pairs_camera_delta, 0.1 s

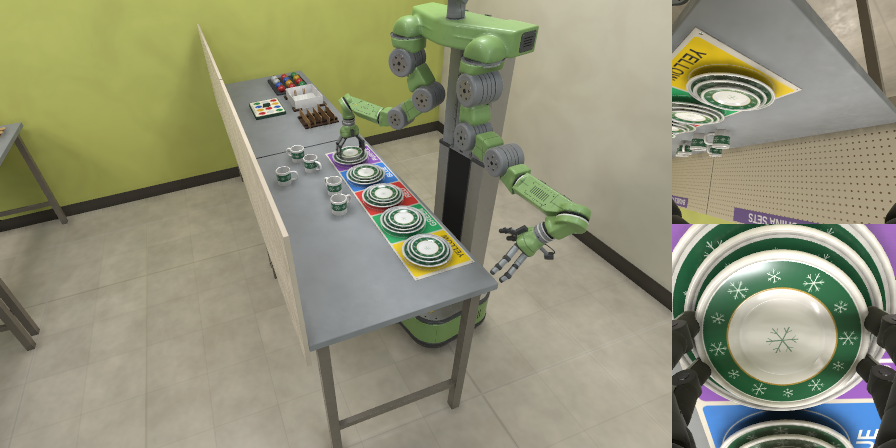R 75 -372 2197, 7 79 61, 94 -26 22, 107, tips 18 -63 148, 18 60 148, -18 60 147, -18 -62 147. L 510 100 1358, -56 46 69, -39 58 -71, 126, tips 19 101 127, 18 -102 129, -18 -102 128, -18 102 129. Base. Camera 1919, -7 -79 -61

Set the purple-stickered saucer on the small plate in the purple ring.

R: position x=+0 y=+1 z=-1 rotation rx=+0.1 ry=+0.0 rz=+0.1 grip=+2 thumb thumb_x=+0 thumb_y=-1 thumb_z=+0 index index_x=+0 index_y=+1 index_z=+0 middle middle_x=+0 middle_y=+1 middle_z=+0 ring ring_x=+0 ring_y=-1 ring_z=+0 | L: position x=+0 y=+0 z=+0 thumb thumb_x=+0 thumb_y=+0 thumb_z=+0 index index_x=+0 index_y=+0 index_z=-1 middle middle_x=+0 middle_y=+0 middle_z=-1 ring ring_x=+0 ring_y=+1 ring_z=-1 | base forward=+0 left=+0 turn_left=+0.0
